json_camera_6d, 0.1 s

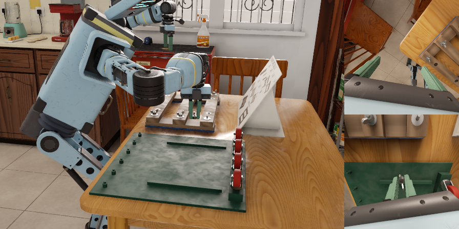R 86 4 1416, -2 94 33, 100 0 6, 17. L -23 -382 2051, -1 94 34, 24 33 -91, 110. Base. Camera 1338, 2 -94 -33
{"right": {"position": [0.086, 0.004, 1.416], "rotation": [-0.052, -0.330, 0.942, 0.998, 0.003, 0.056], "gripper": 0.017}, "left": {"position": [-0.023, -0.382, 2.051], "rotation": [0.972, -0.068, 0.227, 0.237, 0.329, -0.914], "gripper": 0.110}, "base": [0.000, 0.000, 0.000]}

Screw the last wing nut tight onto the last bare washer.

{"right": {"position": [0.113, -0.014, 1.469], "rotation": [-0.081, -0.335, 0.939, 0.997, -0.013, 0.082], "gripper": 0.009}, "left": {"position": [-0.023, -0.382, 2.051], "rotation": [0.972, -0.068, 0.227, 0.237, 0.328, -0.915], "gripper": 0.110}, "base": [0.000, 0.000, 0.000]}
